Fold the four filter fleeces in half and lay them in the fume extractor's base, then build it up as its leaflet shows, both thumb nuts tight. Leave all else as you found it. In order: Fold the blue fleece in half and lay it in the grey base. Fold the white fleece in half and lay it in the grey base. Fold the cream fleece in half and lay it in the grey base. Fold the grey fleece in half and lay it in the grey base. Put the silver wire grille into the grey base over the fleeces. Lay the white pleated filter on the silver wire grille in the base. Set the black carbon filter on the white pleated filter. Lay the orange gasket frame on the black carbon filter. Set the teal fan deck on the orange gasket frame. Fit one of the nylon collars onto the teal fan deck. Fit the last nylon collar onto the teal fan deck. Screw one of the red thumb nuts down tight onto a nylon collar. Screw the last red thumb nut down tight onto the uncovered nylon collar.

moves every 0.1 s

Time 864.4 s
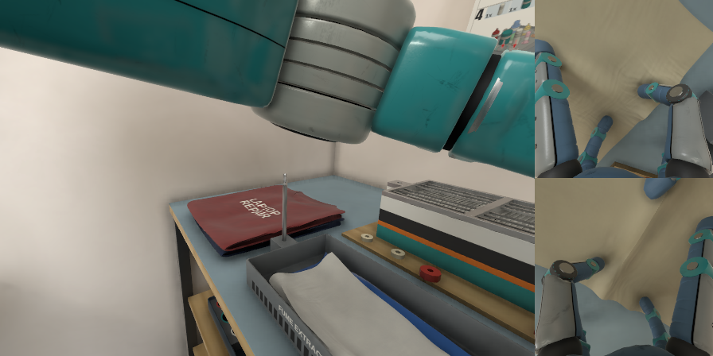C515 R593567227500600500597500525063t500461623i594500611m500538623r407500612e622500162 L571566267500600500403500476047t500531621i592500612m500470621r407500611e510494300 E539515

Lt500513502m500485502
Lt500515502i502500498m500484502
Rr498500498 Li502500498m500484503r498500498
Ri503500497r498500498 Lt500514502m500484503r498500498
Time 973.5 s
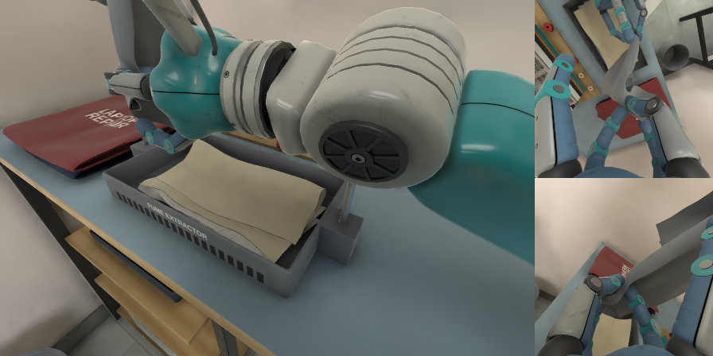C536 R469515307414506551551513585000t500492623i598500606m500505620r454500623e580531252 L465472326500600500475500403000t500509624i575500622m500497617r464500623e402440298 E512536

R514491489491501488500e514482517 L498499496500506500500
R514491489491502488500e512480518 L498500496500506500500
R513491490491502488500e509479518 L498502496500506500500
R513491491491501488500e506479517 L497503497500506500500
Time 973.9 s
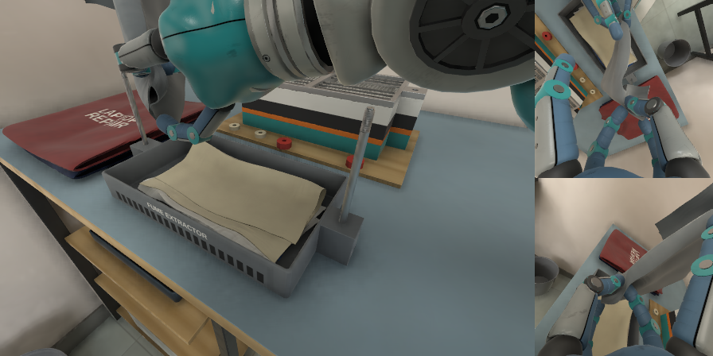C536 R476512302419530550556514582000t500492623i598500606m500505620r454500623e585523260 L464473324500600500466500406000t500509624i575500622m500497617r464500623e400440298 E512536

R513491491491501488500e504479517 L497504497500506500500
R513492491491501488500e503478517 L498505497500505500500
R512493492491501488500e501477516 L499506496500505500500
R512493492492502488500e499477515 L498506496500506500500
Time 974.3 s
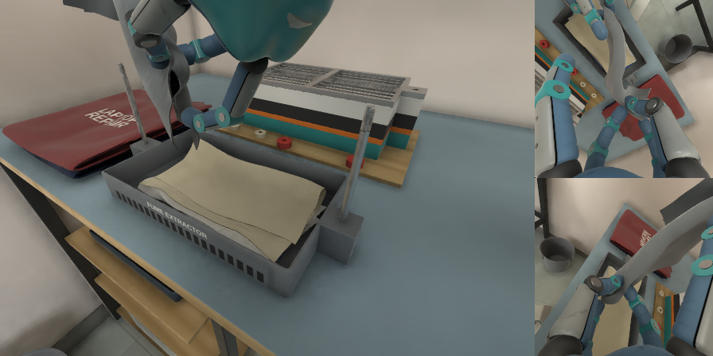C536 R482510298427551546560514579000t500492623i598500606m500505620r454500623e586513267 L464476323500600500458500409000t500509624i575500622m500497617r464500623e399442298 E512536

R511493493492502488500 L498507496500506500500
R511495493491501487500 L498509496500506500500
R510495494491501488500 L498510497500506500500
R509495495491501488500 L498511497500506500500e495504499
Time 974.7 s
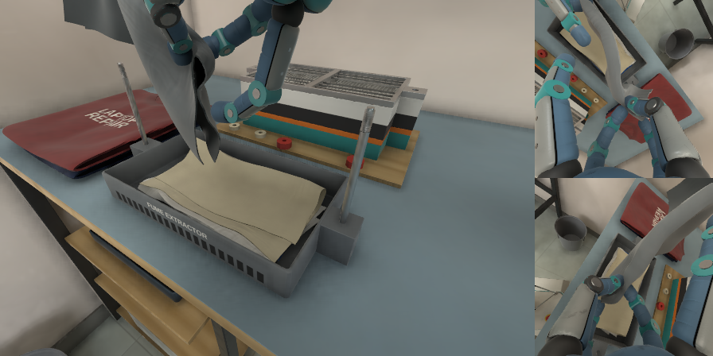C536 R488508296439569540564512576000t500492623i598500606m500505620r454500623e585504273 L463480322500600500450500413000t500509624i575500622m500497617r464500623e397444298 E512536

R509496495491501488500 L498513496500506500500e494503498
R509497496491502488500 L498513496500505500500
R508498497491502488500 L498514496500505500500
R507498497491501488500 L498515497500506500500
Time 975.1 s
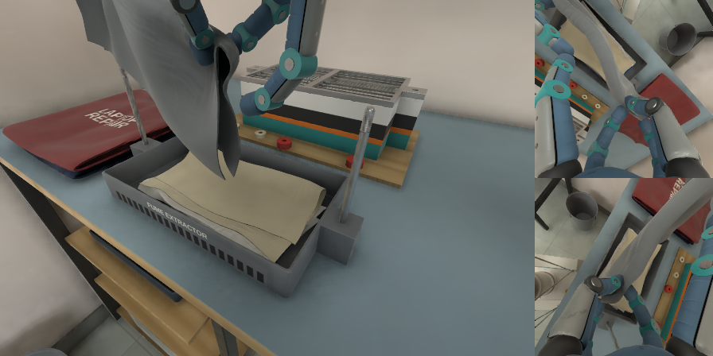C536 R492508294454583531568510573000t500492623i598500606m500505620r454500623e581496277 L462486321500600500443500418000t500509624i575500622m500497617r464500623e395446297 E512536

R506499497491501488500 L498517497500506499500
R506499498491501488500 L498517496500506499500
R505500499491501488500e491477507 L498518496500506500500
R504500499491501488500e493470508 L498518496501506500500
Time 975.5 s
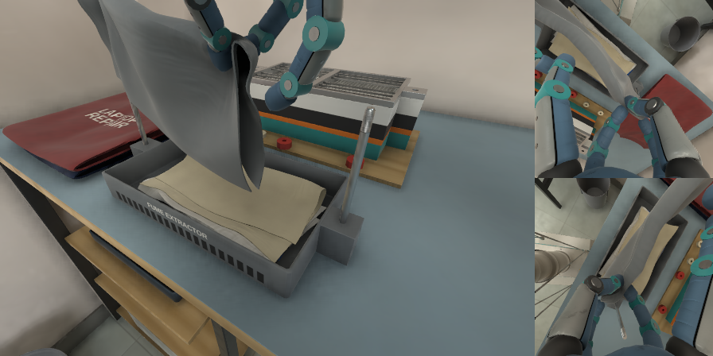C536 R495508293471594520570507571000t500492623i598500607m500505620r454500623e577488280 L461494320500600500436500423000t500509624i575500622m500497617r464500623e393450297 E512536

R504501500492502487500e492469507 L498519496501506500500
R503501501492502488500e491473505 L498520497500505500500
R502501501491501488500e489474504 L498520496500505500500
R502502501491501488500e488476503 L498520496500506500500
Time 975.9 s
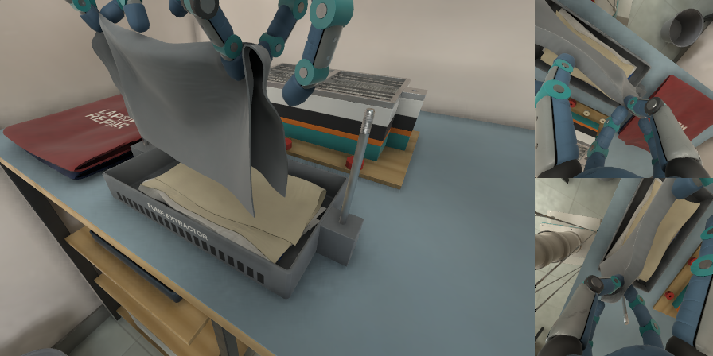C536 R497510294489599508573503568000t500492623i598500607m500505620r454500623e573476282 L461504319500600500430500429000t500509624i575500622m500497617r464500623e392454297 E512536

R501501501493501490500e487480502 L498515497500505500500
R500500500495501493500 L499510498500503500500
Re497494500 L500505498
hold
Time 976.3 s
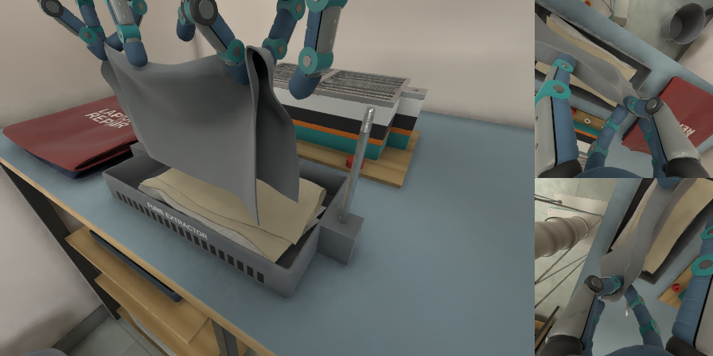C536 R498510294500600500574500567000t500492623i598500607m500505620r454500623e568469283 L460509318500600500426500433000t500509624i575500622m500497617r464500623e391457298 E512536

hold
R500499500
hold
hold
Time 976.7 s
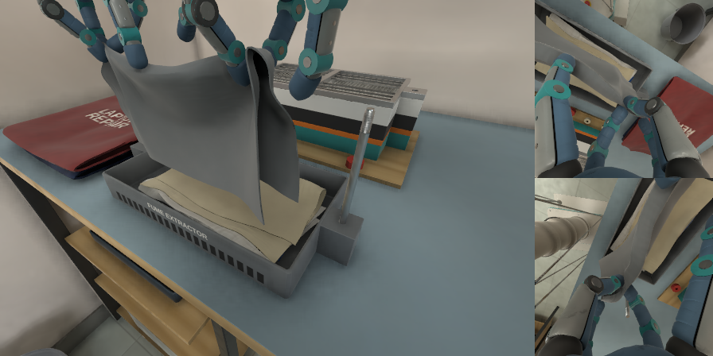C536 R498511294500600500574500567000t500492623i598500607m500505620r454500623e569469283 L460509318500600500426500433000t500509624i575500622m500497617r464500623e391457298 E512536

hold
hold
hold
Ri495500504r511500500
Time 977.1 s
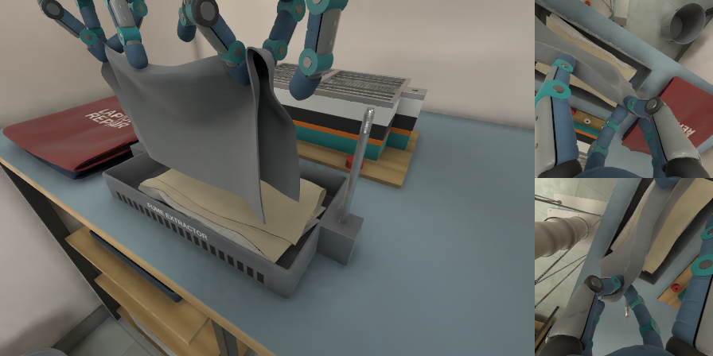C536 R498511294500600500574500567000t500492623i598500607m500505620r454500623e569469283 L460509318500600500426500433000t500509624i575500622m500497617r464500623e391457298 E512536

Ri488500510
Ri488500510r511500500
Ri487500509r508500500
Ri487500508
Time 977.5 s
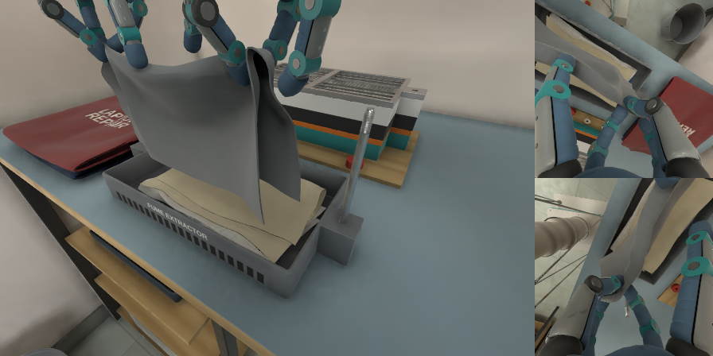C536 R498511294500600500574500567000t500492623i589500615m500505620r464500623e569469283 L460509318500600500426500433000t500509624i575500622m500497617r464500623e391457298 E512536

hold
Ri492500504
hold
hold
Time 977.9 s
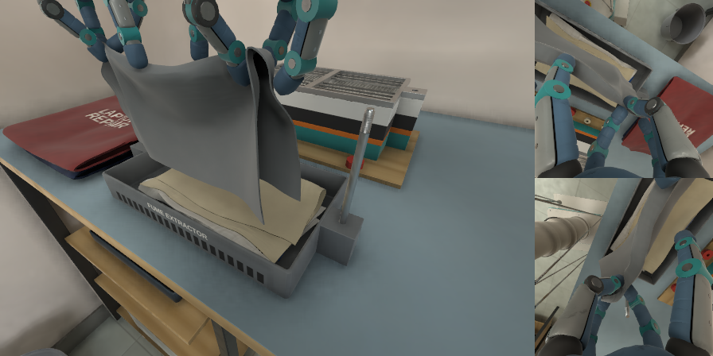C536 R498511294500600500574500567000t500493623i576500622m500506620r468500623e569469283 L460509318500600500426500433000t500509624i575500622m500497617r464500623e391457298 E512536

R499502497 L499501498
R497506496 L497504496
R496510494 L496508494
R495512493 L495510494
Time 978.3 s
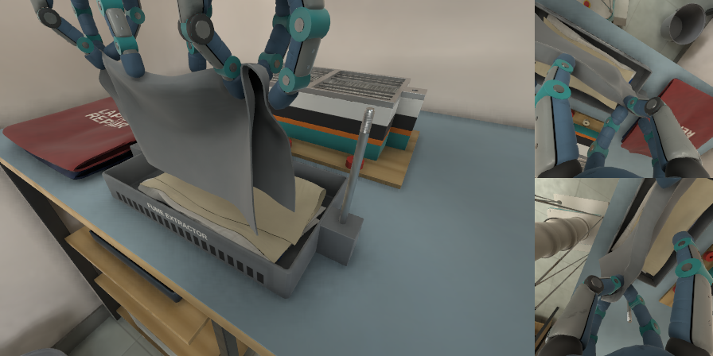C536 R497513294500600500574500567000t500493623i575500622m500506620r468500623e568471283 L459511317500600500426500433000t500509624i575500622m500497617r464500623e390458297 E512536

R495514494 L495510494
R496514495 L496510495
R497513496 L498511496
R498512497 L499511497
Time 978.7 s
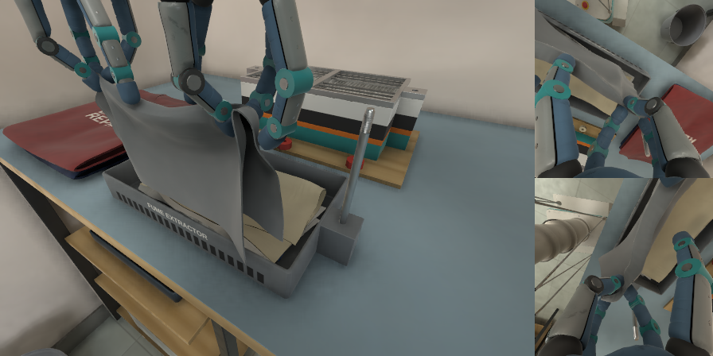C536 R495520291500600500574500567000t500493623i575500622m500506620r468500623e567475283 L458517315500600500426500433000t500509624i575500622m500497617r464500623e388460296 E512536

R499512498 L499511498
R499512498 L499511499
R500512499 L500511500
R501511501499500500500 L501510501
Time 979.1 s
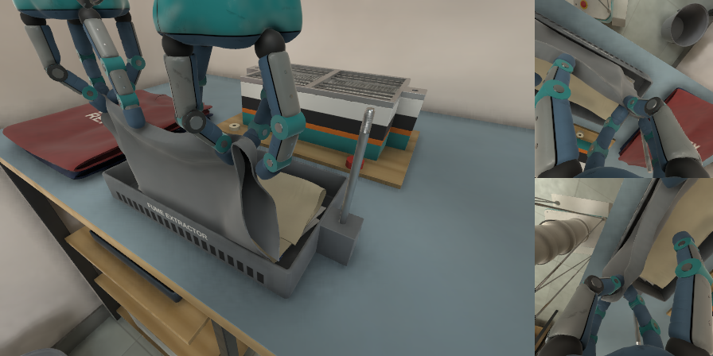C536 R495526291500600500574500567000t500493623i575500622m500506620r468500623e567478282 L457522315500600500426500433000t500509624i575500622m500497617r464500623e388463296 E512536

R503509504498500501500 L503509504499500501500
R504509506498499502500 L505509506498499502500
R506509508497499502500 L506508508497499502500
R507508509496500502500 L507508509497498502500
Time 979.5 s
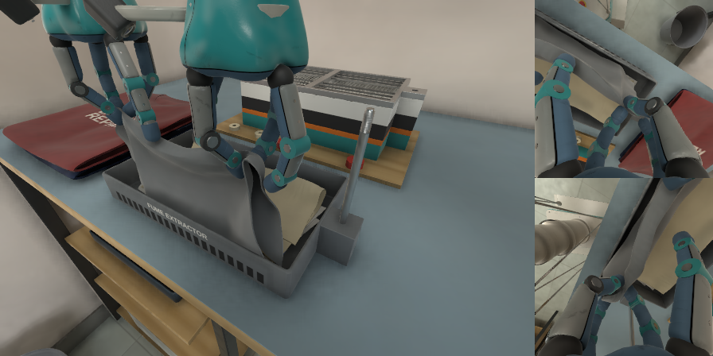C536 R496530293498600497574503568000t500493623i575500622m500506620r468500623e569481282 L459526317498600498427497432000t500509624i575500622m500497617r464500623e391466299 E512536

R507507509496500503500 L507508510497498502500
R507507509496499503500 L507508511497498502500
R507507510496499503500 L508507511497499502500
R507507511496500503500 L507507511498499502500
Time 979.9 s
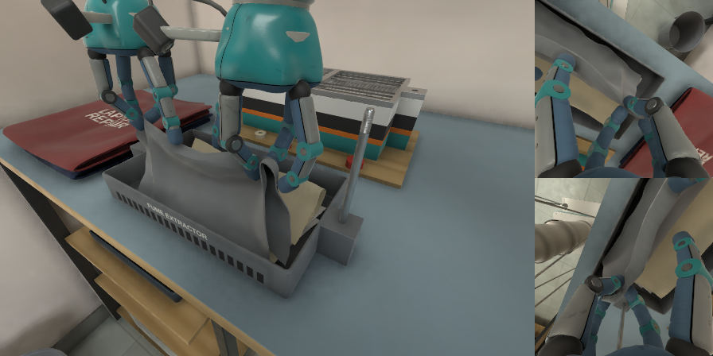C536 R500534298494599490573512568000t500493623i575500622m500506620r468500623e572485281 L462531323495600492429491430000t500509624i575500622m500497617r464500623e398469302 E512536

R507507510496500502500 L507508510498498502500
R507507510497499502500 L507508510497498502500
R507507510497499503500 L508508510497499502500
R507507510497500503500 L508508511498499502500
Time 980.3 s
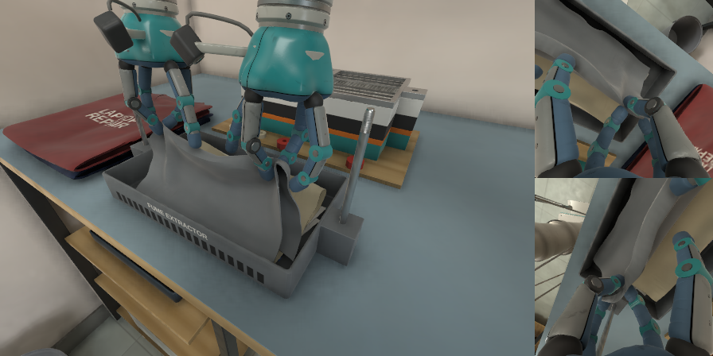C536 R503537302490598484572518567000t500493623i575500622m500506620r468500623e574487280 L466535328492599487431486429000t500509624i575500622m500497617r464500623e404472305 E512536

R507507510496500502500 L508508511498498502500
R507507509496499502500 L507508510498498502500
R506508509497499502500 L507509510498499502500
R507508509497500502500 L507509510498499503500
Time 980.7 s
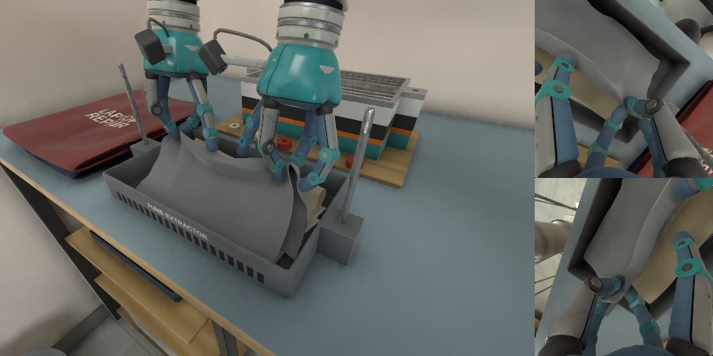C536 R505541306487597479571524567000t500493623i575500622m500506620r468500623e574490280 L468538332490598484433482428000t500509624i575500622m500497617r464500623e412475307 E512536

R507507509497500502500 L507508510497499502500
R506507509497500502500 L506508510498498502500
R506507509497500502500 L506508509499499502500
R506507508498500502500 L506508509499499501500
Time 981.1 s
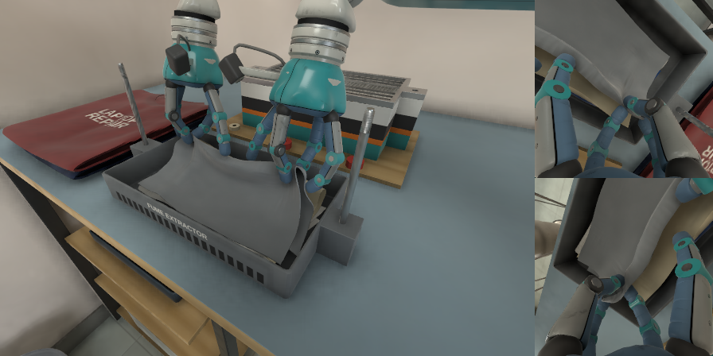C536 R508545311484595474570530565000t500493623i575500622m500506620r468500623e574491279 L472543337487597480435476428000t500509624i575500622m500497617r464500623e419478309 E512536

R506507508499499502500 L506507509499499501500
R505507508499499501500 L506507508499499501500
R504505507498500501500 L505506506499500501500
R503503504 L503504504
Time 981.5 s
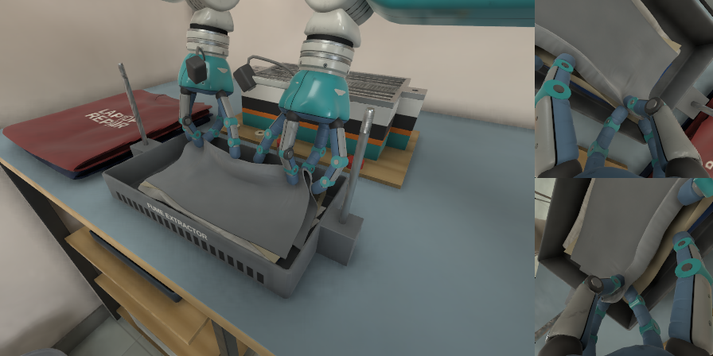C536 R510548315482594471569533565000t500493623i575500622m500506620r468500623e572493279 L474547341486596478436474428000t500509624i575500622m500497617r464500623e426480309 E512536

L501501502
R501499500
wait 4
R499498499
hold
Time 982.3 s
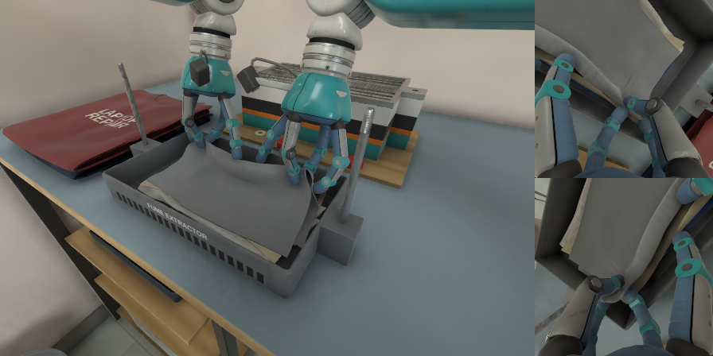C536 R511549315481594471569533565000t500493623i575500622m500506620r468500623e572493279 L474547341485596478436473428000t500509624i575500622m500497617r464500623e427481309 E512536

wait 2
Lt500509499m500489506
hold
Lt500510500
Lm500490505
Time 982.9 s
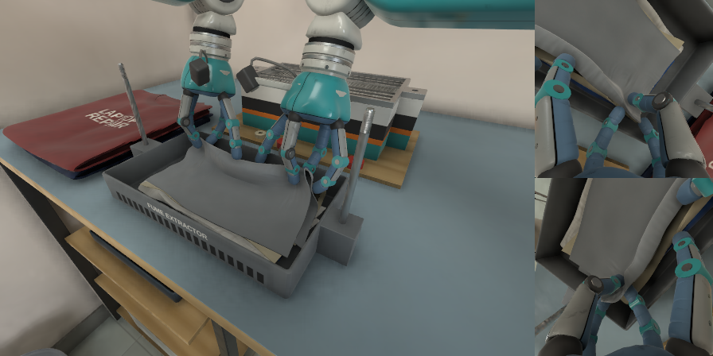C536 R511549315481594471569533565000t500493623i575500622m500506620r468500623e572493279 L474547341485596478436474428011t500517623i575500622m500492621r464500623e427480309 E512536

Lm500487505
Lm500486505
Lm500486505
Lm500486505
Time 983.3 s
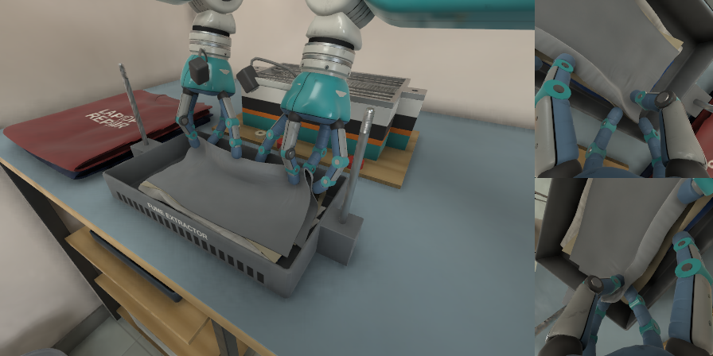C536 R511549315481594471569533565000t500493623i575500622m500506620r468500623e572493279 L474547341486596478436474428017t500519623i575500622m500489623r464500623e427480309 E512536

hold
L501501500m500487504
Lm500488503
Lm500489503
Rt500497499m500508503
Rt500491500 Lm500489503
Rt500490500
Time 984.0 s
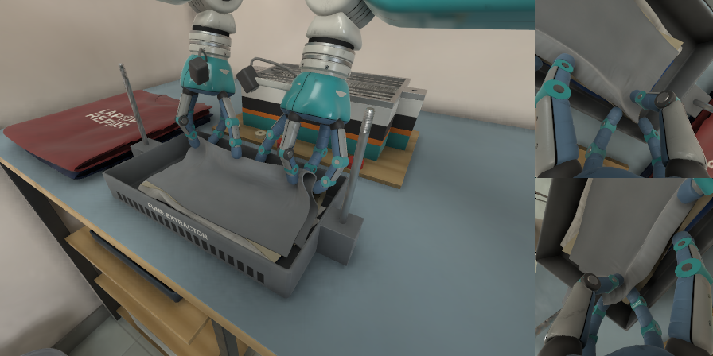C535 R511549316481594471569533564009t500488622i575500622m500511622r468500623e572494280 L475547343485596478436474428018t500519623i575500622m500488623r464500623e427481311 E512536

Rt500490501
hold
Lm500488504
Lm500487504
hold
Lm500486505
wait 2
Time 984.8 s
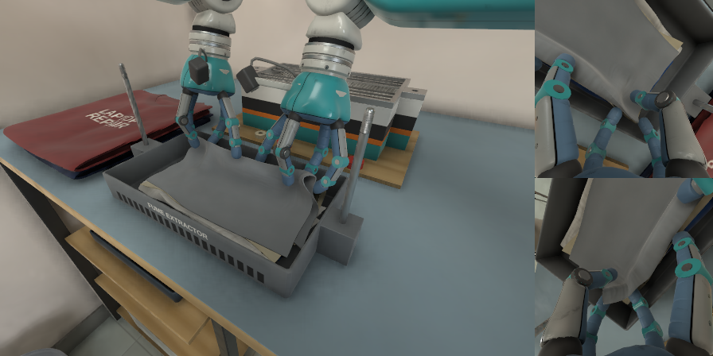C535 R511549316481594471569533564019t500480623i575500622m500513623r468500623e572494280 L475547343485596478436474428018t500519623i575500622m500488623r464500623e427481311 E512536

hold
Lm500487504
R501499501 Lm500488503
Lm500489503
R500499500 Lm500490502
hold
Rm500502501
Rm500503501 Lm500488504
Lm500487505
R501497501m500503501 L502499501
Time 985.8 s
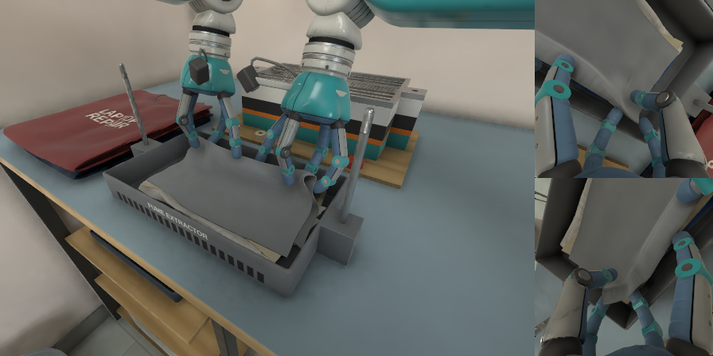C535 R511549317481594472569533564019t500480623i575500622m500513623r468500623e572494280 L475547343485596478436474428018t500519623i575500622m500488622r464500623e427481311 E512536

R502494503 L502496503
R504491505m500503500 L504494505m500486504
R505490506501500500500m500501500 L504492506
R505490507503500498500m500499499 L505491507502499499500m500490503
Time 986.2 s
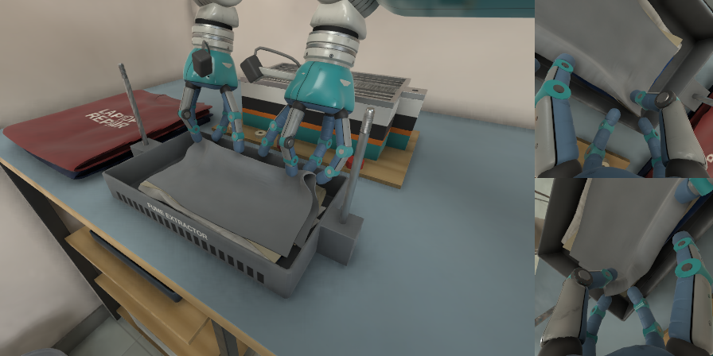C536 R512546317481594472569533565022t500480623i575500622m500516624r468500623e572491280 L475545343485596478436473428021t500519623i575500622m500484624r464500623e429479309 E512536

R505490508505500497500m500498500 L505492508504498498500m500494502
R505489508505501496500 L504491506505499497500m500502500
R505487507506501496500 L503488505505499497500m500508498
R503481504508501495500e507484503 L502482503506499496500m500508497
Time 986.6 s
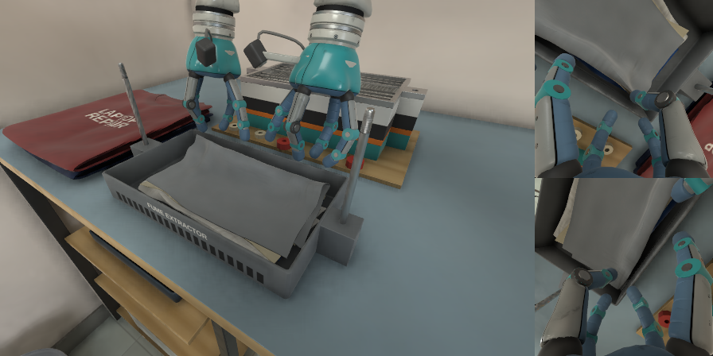C536 R515541321486597479571524566020t500480623i575500622m500514624r468500623e573487280 L477541346489598484437481425025t500519623i575500622m500480626r464500623e428477309 E512536

R501475501509501494500 L501477501507498495500m500506498
R500471499509501493500 L500472499508498495500
R500468499509501493500 L499469498507498496500m500502499
R500465498507501496500 L499464498505499497500
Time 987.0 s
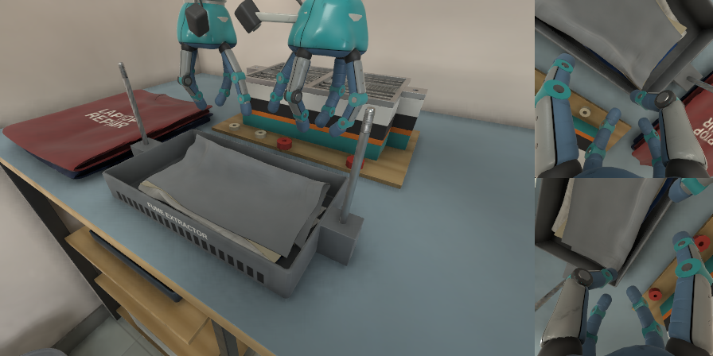C536 R515532322494599491573510567020t500480623i575500622m500514624r468500623e575478282 L478532347496600493438492422020t500519623i575500622m500486624r464500623e420471309 E512536

R500463497504501498500 L499462498504500498500
R500462497503500498500 L499460497503500498500
R499463496503500498500 L498460497502499498500e494477497
R499469496502500498500 L498467497
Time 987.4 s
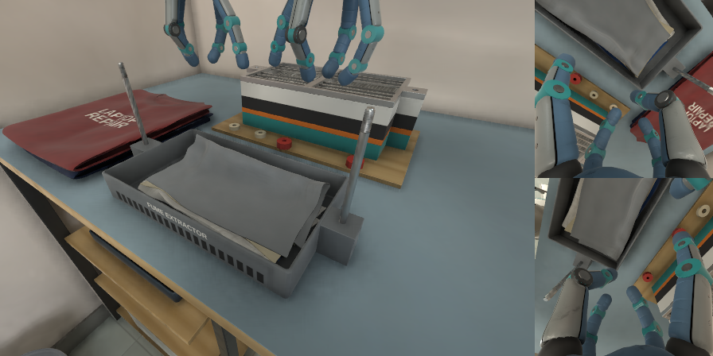C536 R515514321499600499574502567020t500480623i575500622m500514624r468500623e576470282 L477513346500600499438499421019t500519623i575500622m500487623r464500623e416461308 E512536

R500477497 L499476498501500499500
R500488499501501499500 L500487499
hold
R500499499
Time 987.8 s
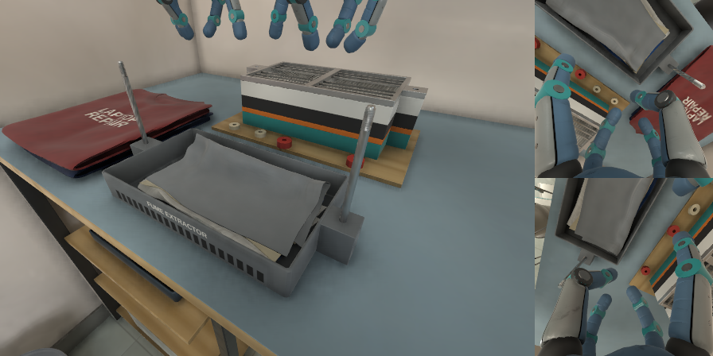C536 R515508321500600500575500567020t500480623i575500622m500514624r468500623e576466282 L477507346501600500438500421019t500519623i575500622m500487623r464500623e415458308 E512536

hold
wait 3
R499498498 L500498499
hold
hold
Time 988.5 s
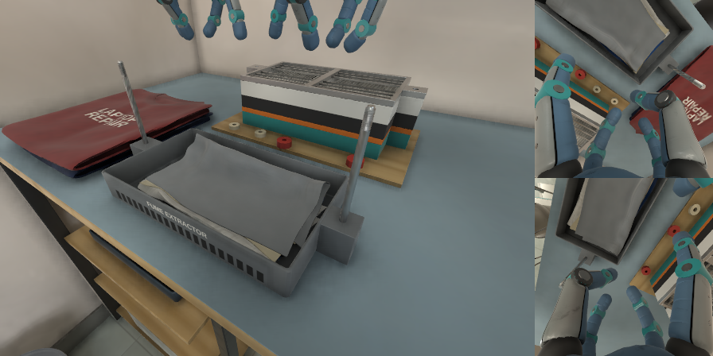C536 R515508321500600500574500567020t500480623i575500622m500514624r468500623e576466282 L477507346500600500438500421019t500519623i575500622m500487623r464500623e415458308 E512536

R500499499
hold
B500500497
B500500486
B500500471
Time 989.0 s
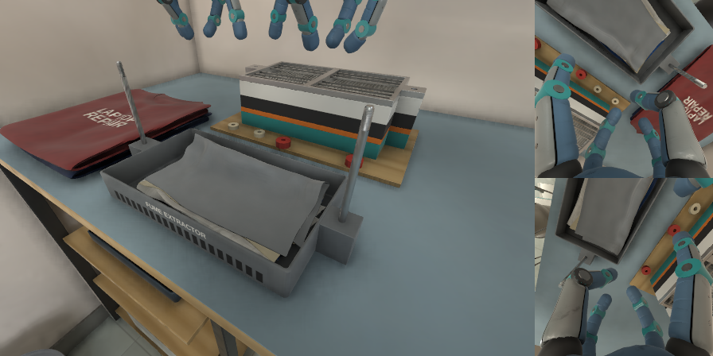C536 R516508321500600500575500566020t500480623i575500622m500514624r468500623e576466282 L478507346501600500438500422019t500519623i575500622m500487623r464500623e416458308 E512536

R501498499 B500499456
L502499499 B500498445
R501499500 B500496436
B500494431
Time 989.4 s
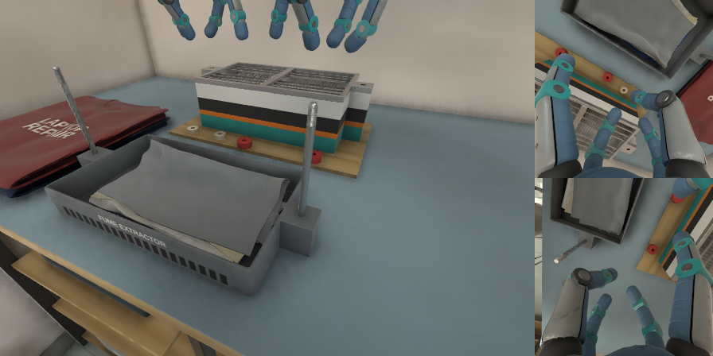C536 R518508320500600500577500564020t500480623i575500622m500514624r468500623e578466280 L481507346501600500436500423019t500519623i575500622m500487623r464500623e418458311 E512536

B500491430
R500499499 B499488434
L500499500 B499486440
B499483446
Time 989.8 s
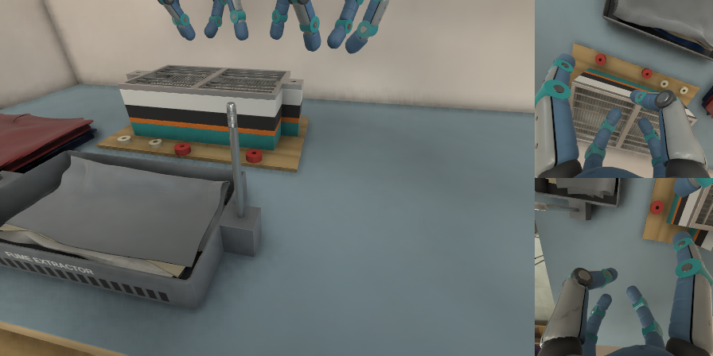C535 R517507325500600500574500567020t500480623i575500622m500514624r468500623e579465286 L478506350500600500439500421019t500519623i575500622m500487623r464500623e419456313 E512536

B499481456
B498479469
L498498499 B498477481
hold
